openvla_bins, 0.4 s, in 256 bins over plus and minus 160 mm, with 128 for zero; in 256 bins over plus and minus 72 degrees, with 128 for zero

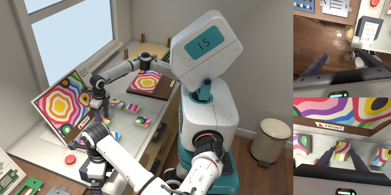R -247 126 1326, -1 79 61, 36 -57 74, 72. L -147 312 828, -1 79 61, 7 -61 79, 128. Base. Camera 1805, 1 -79 -61

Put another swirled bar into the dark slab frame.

128 129 129 128 128 128 90 128 128 128 128 128 128 255 128 128 128
